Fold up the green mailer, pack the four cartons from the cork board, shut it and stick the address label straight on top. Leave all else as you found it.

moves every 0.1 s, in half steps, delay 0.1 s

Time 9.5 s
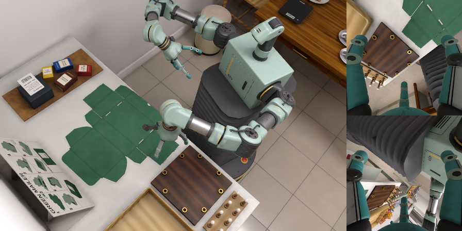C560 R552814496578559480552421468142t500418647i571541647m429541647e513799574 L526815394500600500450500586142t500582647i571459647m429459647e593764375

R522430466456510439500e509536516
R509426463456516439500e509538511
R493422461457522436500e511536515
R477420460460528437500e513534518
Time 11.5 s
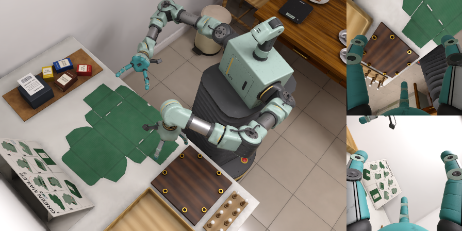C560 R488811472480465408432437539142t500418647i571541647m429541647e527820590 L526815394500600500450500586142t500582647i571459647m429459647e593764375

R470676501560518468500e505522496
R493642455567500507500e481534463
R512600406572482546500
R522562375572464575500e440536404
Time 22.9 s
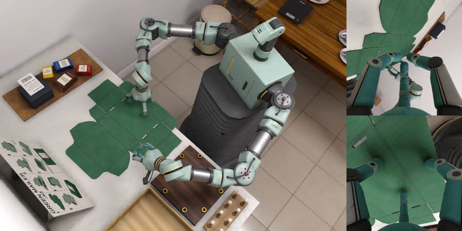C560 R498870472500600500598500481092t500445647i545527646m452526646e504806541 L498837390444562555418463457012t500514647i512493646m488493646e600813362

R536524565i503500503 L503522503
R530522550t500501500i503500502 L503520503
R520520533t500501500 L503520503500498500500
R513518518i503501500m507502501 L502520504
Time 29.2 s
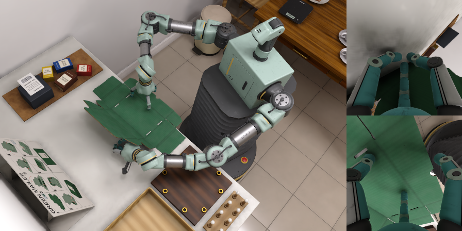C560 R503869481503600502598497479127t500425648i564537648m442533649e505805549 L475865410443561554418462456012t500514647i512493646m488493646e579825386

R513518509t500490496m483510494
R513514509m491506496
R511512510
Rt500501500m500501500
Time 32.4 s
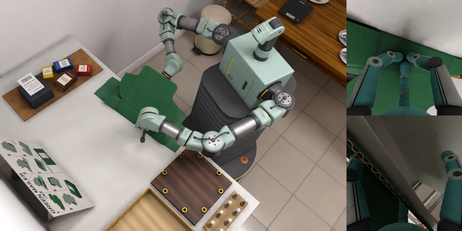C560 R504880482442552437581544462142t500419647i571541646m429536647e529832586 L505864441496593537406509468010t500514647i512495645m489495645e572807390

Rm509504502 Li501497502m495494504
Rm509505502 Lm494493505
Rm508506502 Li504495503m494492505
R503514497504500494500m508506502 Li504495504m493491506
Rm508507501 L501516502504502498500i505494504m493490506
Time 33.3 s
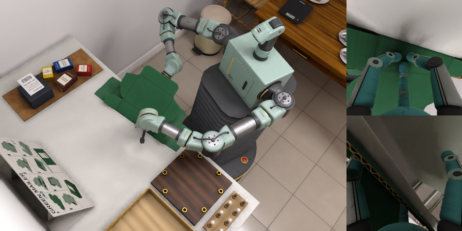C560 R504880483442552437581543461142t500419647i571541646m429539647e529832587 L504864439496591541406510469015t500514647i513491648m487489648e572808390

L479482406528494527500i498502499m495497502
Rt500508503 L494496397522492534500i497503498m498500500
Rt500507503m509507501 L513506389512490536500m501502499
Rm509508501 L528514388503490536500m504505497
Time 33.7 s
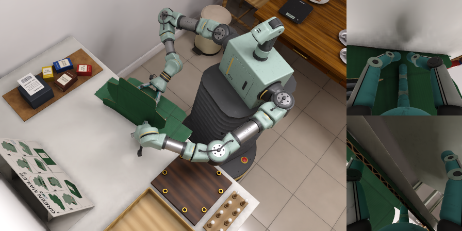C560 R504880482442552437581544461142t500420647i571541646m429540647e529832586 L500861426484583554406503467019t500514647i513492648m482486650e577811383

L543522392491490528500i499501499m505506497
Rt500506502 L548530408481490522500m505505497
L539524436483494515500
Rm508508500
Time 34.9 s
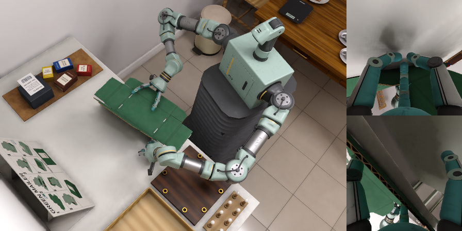C560 R504880482442552437581543461142t500418647i571541646m429540647e529832586 L507866406466582546409483462012t500514647i512493647m488493647e596818366

hold
Rm507509500
hold
R503514503t500503501m507510501
hold
Rm509508501
R503510503510500489500 L521496508502496504500
R504506505523500478500 L554492521504488509500
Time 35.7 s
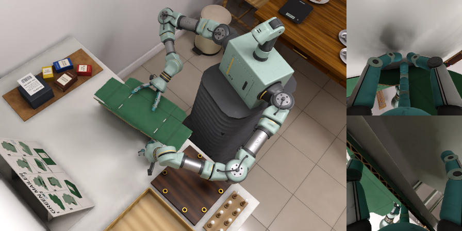C560 R504880482443552437582543461142t500418647i571541646m428543646e529832586 L507866406466582546409483462012t500514647i512493647m488493647e596818366

R505500506534500469500m510506501 L584486534505484515500
R507496506540500462500t500504502 L597478548502480519500e599530452
R506494504543500460500m511504502 L587470564494482520500
R506494504543500460500 L564462583481484520500
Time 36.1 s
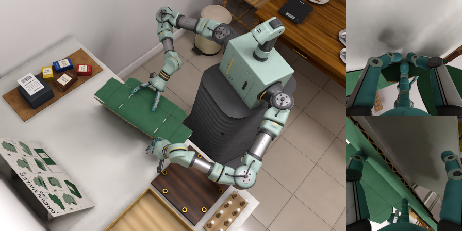C560 R504879483449565444586538466142t500418647i571541646m428544645e525828584 L516865410458579544413478456012t500514647i512493647m488494646e607821360

R505494502545500459500m510502503 L537462595469486519500
R503494503545500459500 L515468603464486517500
R503494501545500459500m510501503 L492478603467486515500m498498501
R502494499545498459500m510500503 L472488597473488513500
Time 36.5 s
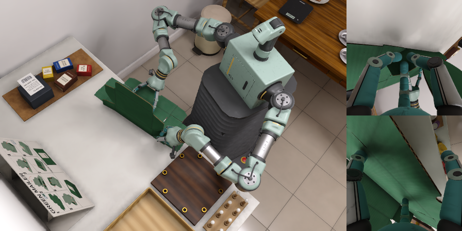C560 R505876483462583459592528472142t500418647i571541646m429545646e518821576 L524860423447579530420464453011t500514647i512493647m489494646e608819359

R501494497544500458500m510499503 L455496578480492509500
R503492497546498457500t500504501m510500503 L437498555485496507500t500501500i501500500m496498501
R504492494547498459500 L460482534t500511500i508496500m487494501
R503492492547496459500 L509452511497500497500t500522500i515491500m478489501
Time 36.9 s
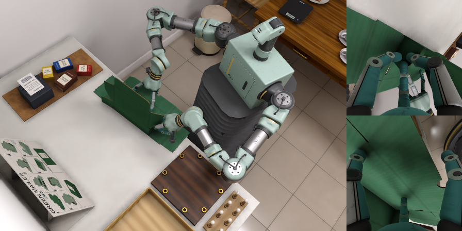C560 R504874484480595478596515475142t500416646i571541646m428540646e511814567 L519859435441579517425454453011t500513646i512493646m489493646e593817368

R506486493540496466500 L561422498501502493500t500533499i521488500m478488500
R506478495t500507503 L592404490502504490500t500533497i519489500m483490499
R504470494517494485500m510502503 L592416493496512491500t500517498m491495499
R492462488512492492500 L570440503486522493500t500500501
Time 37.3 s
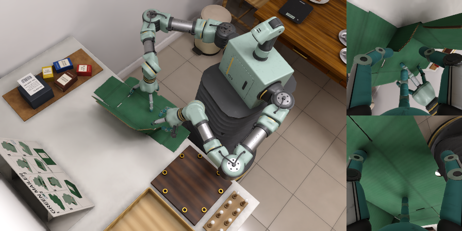C560 R505871483497600496597502477142t500418647i571541646m432544647e507807555 L523850437443580516424455454064t500546645i531482647m466481647e593811367

R473460470513488494500m503498501 L547464516476532496500t500492502m499499500
R450466448516482492500t500497499m494497499 L532478523471538498500t500493502
R442486441518480492500t500496498m491497498 L526484523468542497500
R449508446519484489500 L525488521468542497500
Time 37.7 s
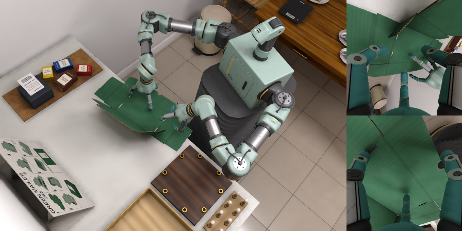C560 R501866480501600503599499483141t500422648i571541646m437543649e505803548 L532843438447583516417453469071t500544646i537479647m463478646e593801366

R468524464516490491500t500498499m496500498 L525488521468542497500
R485530483509494496500 L525486526467542500500
R495526503 L525486526467542500500
R499516518m499500500 L525486526467542500500e479438527
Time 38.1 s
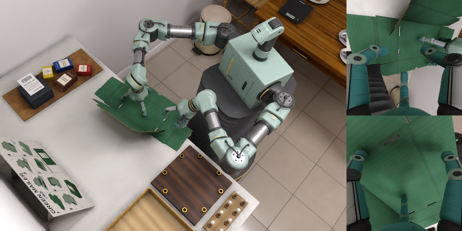C560 R495868473506599513599495490142t500418646i571541646m430541647e503803535 L536841441451586512413451497070t500543647i537478647m463478646e590793369

R501512530 L524488524466542498500e478442530
R501508537 L522488525466542498500e476442535
R498510529m506496503 L519490527468542497500
R495514518m508495504 L518494529467542495500
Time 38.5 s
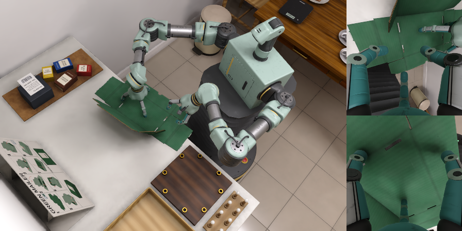C560 R494869476506599511599495491142t500417646i571541646m424544644e504805538 L540840445454588507415454526070t500543647i537478647m463478646e586783374

R494516507m509495504 L514496531467540495500
Rt500501501m510494505 L512500532466540494500
Rm511493505 L509502533468540493500
Rt500502501m511492506 L508504532468542493500
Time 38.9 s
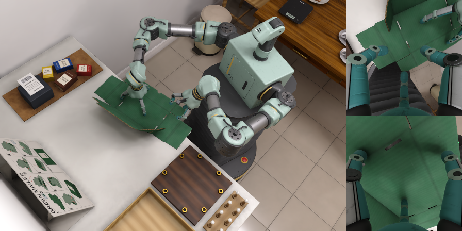C560 R493870477505599510600496491142t500417646i571541646m424544644e504805540 L542839449457590501423462551070t500543647i537478647m463478646e581775381

Rm512492506 L508502532468542493500
Rm512491506 L509502533466542494500
Rm513490506 L509502533466540494500
Rm514489506 L509502533466540494500
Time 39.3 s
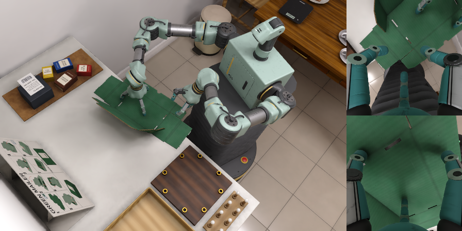C560 R493870477505599510600496491142t500417647i571541646m425545645e504805540 L543840454460591494436476573070t500543647i537478647m463478646e577769391

L509504533468540493500
Rm515488506 L509502533468540493500
Rt500503501m516488506 L508504532468540493500
Rt500504501m516487507 L508504532467540491500
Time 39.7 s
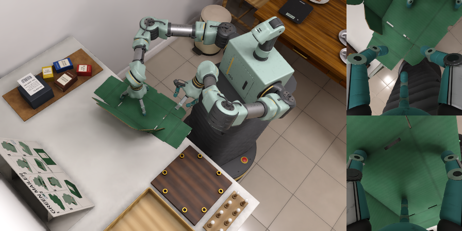C560 R493870477505599509599496491142t500417646i571541646m426544645e504805540 L544841459461591487453493588070t500543647i537478647m463478646e573763402

Rm517487507 L505504526472534493500e485488553
Rm517486507 Le484518523
Rt500505502m518486507 Le482544495
Rm518485507 Le481560478
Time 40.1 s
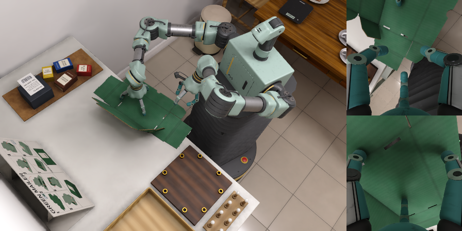C560 R493870477505599509599495491142t500416646i571541646m426544645e504805540 L545841464462590480470509595070t500543647i537478647m463478646e570760412

Rt500506502m519485507 L500498500497506499500t500507500i506497500m494497500e484556483
Rm519484507 L497502508491518495500t500510500i509495500m491495500
Rt500506502m520484507 L493506514482530490500t500508500
L489508518476538487500
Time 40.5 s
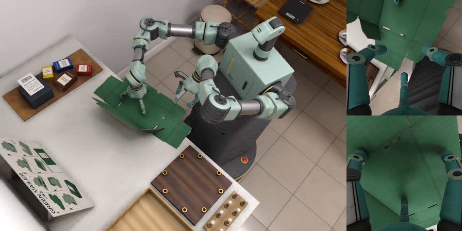C560 R493869477505599509599495491142t500417646i571541646m427543645e504805540 L545841464462590479474511596081t500549647i542476647m458476646e568768409

Rm520484507 L482510519475542485500
Rt500506502m520484507 L482512519475544483500
Rt500506503 L481514520476544482500
L481514522476544482500
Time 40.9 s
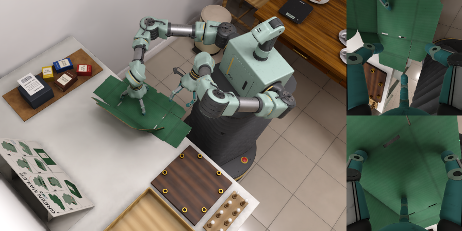C560 R493869477506599509599495491142t500418646i571541646m428541646e504805540 L543843467464590476496524597090t500553647i546474647m454473646e567767415

L480516523476544482500
R503518505 L480516524477544484500
L479516527477544484500
Rt500504501 L480516529477544484500
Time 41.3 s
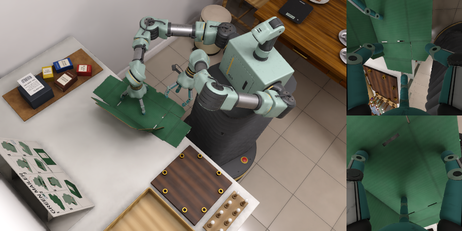C560 R493869477506599508599495491142t500419647i571541646m430540647e504805540 L540846470467590472522536591090t500553647i546474647m454473646e565765423

L480518529476544482500
Rm517487506 L483518530476544482500e488518552
L485526529477542484500
Rm516487505 L488546526481536487500
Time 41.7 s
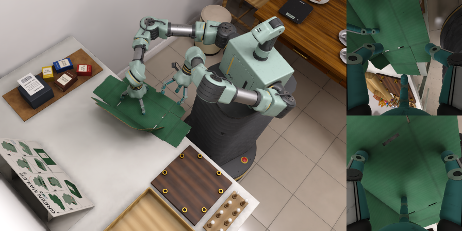C560 R493869477506599508599495491142t500419647i571541646m430540647e504805540 L537849475468589469545544578090t500553647i546474647m454473646e564765431

Rt500503501m516488505 L493556519487526491500e479558527
Rm515488505 L497546512e483554515
L498524505497506497500e488538499
hold
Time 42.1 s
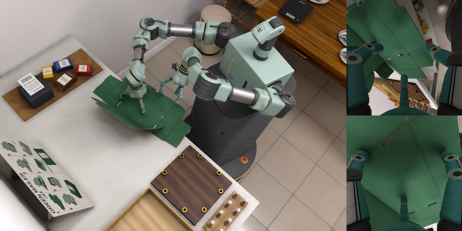C560 R493869477506599508599495491142t500419647i571541646m431540648e504805540 L535856478468589466560547565090t500553647i546474647m454473646e562772436

Rm514489504
Rt500502500
Rm513489504
L500512500e495520494
Rm513490505 L496544500e485566491
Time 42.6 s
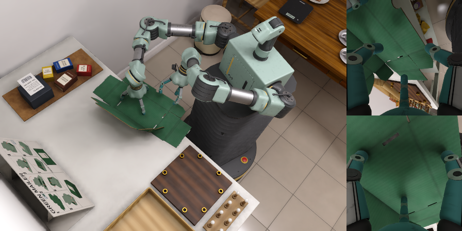C560 R493869477506599508599495491142t500419646i571541646m431540647e504805540 L535857479469588466561547564090t500553647i546474647m454473646e561774436

Rt500502501 L491572495500498500500e481598487
Rm512491505 L484578485e484598483
R503518505514502498500 L479562474501496502500
R499514503526500490500 L473536462
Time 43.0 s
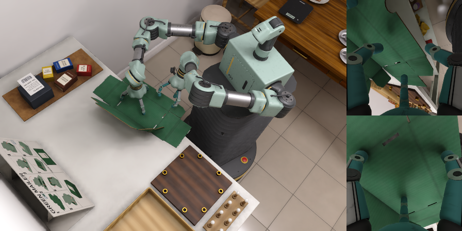C560 R493869477506599508599495491142t500419647i571541646m430540647e504805540 L533866478469588465560547565090t500553647i546474647m454473646e559785435

R497512499536500483500t500501501 L473506460
R496512495545500477500m511491504 L478472466501498502500
R496514495548500476500 L486446474503494501500i496502500m505503500
R496516495549500473500m511493504 L489432472507488501500t500499500
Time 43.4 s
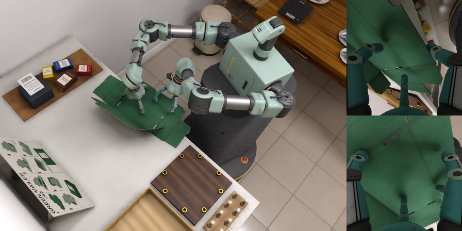C560 R492868476513598518599489490142t500419647i571541646m430539647e503803533 L530869473469588465559547566092t500555647i546474647m454473646e559789430

R496518495549498473500 L489434466515480500500t500498500i496502500
R496522495551498472500t500499500 L484444455524474495500t500497500i496503500m504503500
R497524497546496475500 L478456446531470490500i496503500m504503500
R501528502535496481500t500498499m510492503 L471472436533468489500i496502500
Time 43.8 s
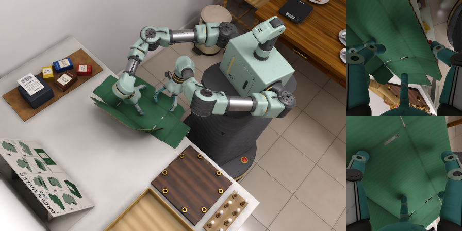C560 R491865474525590535597478486142t500421648i571541646m431541647e504799516 L528860469471590468554543573087t500560646i542476647m459476646e560783423

Rt500497499m507491503 L466484432527468492500t500489500i493504499m507504499
Rt500496498m506490503 L466498432519470498500t500476499i480511495m520511495
Rt500495498m505490503 L471508436511468504500t500465495i467519487m533518487e514528445
Rm504490503 L479516444505462511500t500491500i508495501m491495501
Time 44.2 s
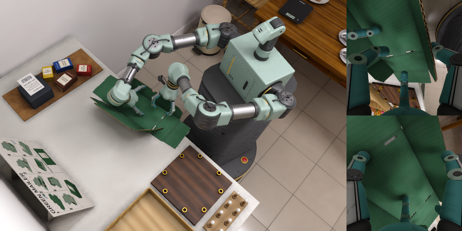C560 R490865473531584544595474483142t500421648i571541646m434543647e507799506 L524857460480596478542528586069t500555646i532482645m469482645e563785410

Rt500494498m503490503 L488522450503458516500t500500501i519489505m480489505
Rm502489502 L495526460501456517500t500505501m477487506
R511532515508494498500t500493497m501489502 L498536468501458517500t500502501
R513536518498494505500t500493497m500489502 L499544474501462513500
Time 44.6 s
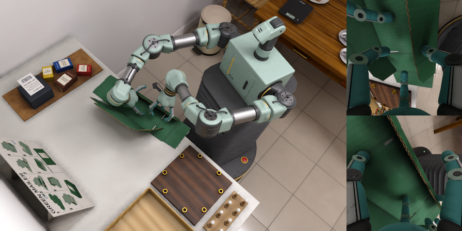C560 R490865473531584544595474483142t500421647i571541646m434543647e507799506 L522860452478595477522527594071t500545646i537479647m463479646e565789404

R515538522487494515500t500493497m499489502 L498546477502468510500t500501501
R516538526481496520500t500493497m498489502 L496540482
R514540526478496523500m498490502
R514540525477496526500t500496499m499492502
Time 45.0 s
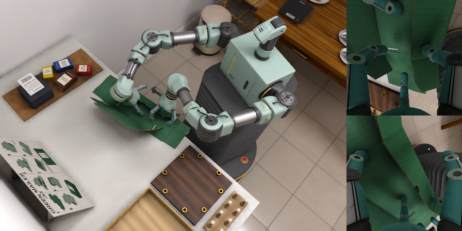C560 R492866474526590535596477486142t500417646i571541646m431539647e505800515 L523862450476595478505524597075t500546646i539477647m460477646e566793401

R510538522480498524500t500498500 L497520495491500495500t500500501i497501499m502501500
R508534518490500518500t500499500 L500488509491514491500i499500500m501500500
Rt500499500 L505464524492524488500t500500501i498501500m502501500
R504526509508502503500m503493502 L516446543497530488500t500494500i492505499m508505499
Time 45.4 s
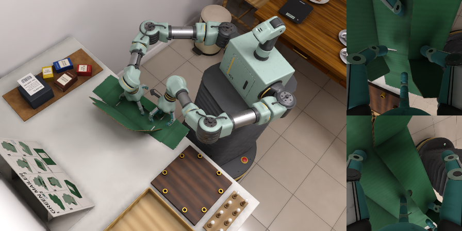C560 R492868476514597519599487491142t500416646i571541646m427539647e503802531 L522864449477595478505524597072t500543646i538478646m461478646e566794401

Rt500499500m504493502 L528440555506526493500t500488499i485509497m516509497
Rm504494502 L537444547517516503500t500501500i501500500m499500500
Rt500500501m505495502 L545450535528506513500t500505501
Rt500501500m506495503 L548458522537498518500t500508501m492495502e531530429
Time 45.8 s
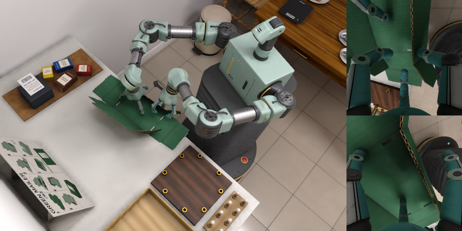C560 R492868476512598517599489491142t500417646i571541646m426539646e503803533 L525856456478596483520522596053t500537646i529483645m471483645e565788403

Rm506496503 L547462520540496521500t500503501
Rm507496503 L545464526543494522500
Rm507496503 L544464533543494522500t500499500
Rm507496503 L542466538545494521500
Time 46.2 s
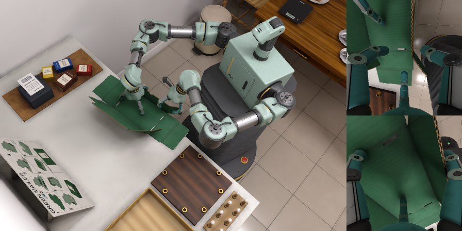C560 R492868476512598517599489491142t500417646i571541646m427539646e503803533 L531850460468595502517504598070t500544647i537479646m463479647e570792393

Rt500501501m508496504 L542468543545494521500
L540470543545494521500
Rm508497503 L537474538541496517500
Rt500502501i499499501m509497503 L525482526527498512500
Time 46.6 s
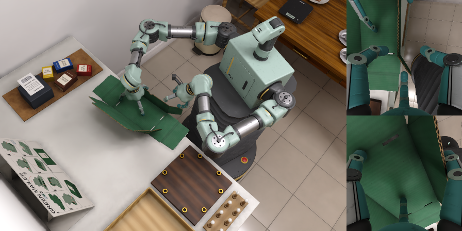C560 R492868476512598517599489491142t500417646i571541646m427540647e503803533 L537845467457587522515483597069t500543647i537479646m463478647e574801386

hold
Rm509497503
Rm509497503
Rm510498503
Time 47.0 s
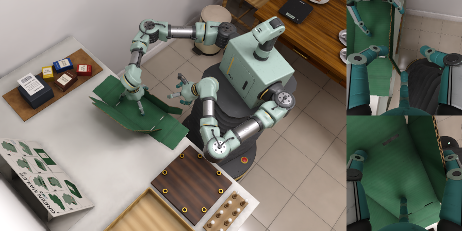C560 R492868476512598517599489490142t500417647i572541647m428540646e503803533 L540842471452582532515472595069t500543647i537479646m463478647e576806384

hold
L496512502
L488544503502504499500
Rm510498504 L481568498502508499500
Ri498500501m511498504 L479570479
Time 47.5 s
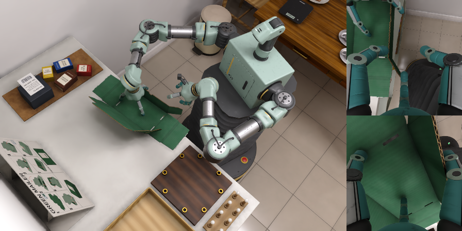C560 R492868476512598518599489490142t500418647i572541647m428541646e503803533 L540844471452582532515472595069t500543647i537479646m463478647e576807384

L479552455500506500500
Rt500501500 L481528434498506501500
L475512428495510503500
Rm511497504 L461502434492516506500
